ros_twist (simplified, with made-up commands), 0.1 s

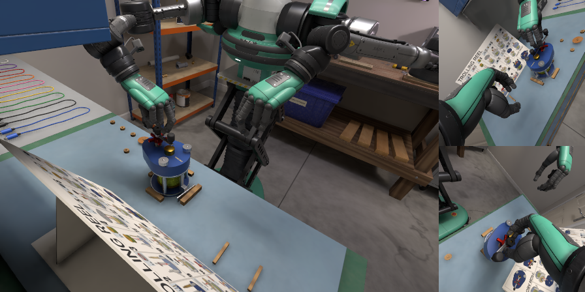R 514 -24 193, -1 2 -100, -32 95 2, 29, tips 15 25 125, 24 68 126, 6 69 125, -10 40 66, -21 39 59. L 439 210 262, 2 -1 -100, -86 51 -3, 33, tips 15 -23 124, 23 -71 126, 6 -71 125, -10 -40 66, -21 -39 60. Base. Camera 857 358 525, -70 -38 -60, -56 82 12

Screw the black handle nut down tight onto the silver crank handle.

right_twist: {linear: {x: -0.002, y: -0.002, z: -0.009}, angular: {x: 0.02, y: -0.02, z: 0.49}}
right_gripper: {position: 0.018}
right_thumb: {thumb_x: 0.000, thumb_y: 0.022, thumb_z: 0.000}
right_index: {index_x: 0.000, index_y: -0.022, index_z: 0.000}
right_middle: {middle_x: 0.000, middle_y: -0.020, middle_z: 0.000}
right_ring: {ring_x: 0.000, ring_y: 0.000, ring_z: 0.000}
right_little: {little_x: 0.000, little_y: 0.000, little_z: 0.000}
left_twist: {linear: {x: 0.000, y: 0.000, z: 0.000}, angular: {x: 0.00, y: 0.00, z: 0.00}}
left_gripper: {position: 0.034}
left_thumb: {thumb_x: 0.000, thumb_y: 0.000, thumb_z: 0.000}
left_index: {index_x: 0.000, index_y: 0.000, index_z: 0.000}
left_middle: {middle_x: 0.000, middle_y: 0.000, middle_z: 0.000}
left_ring: {ring_x: 0.000, ring_y: 0.000, ring_z: 0.000}
left_little: {little_x: 0.000, little_y: 0.000, little_z: 0.000}
cmd_vel: {linear: {x: 0.000, y: 0.000}, angular: {z: 0.00}}
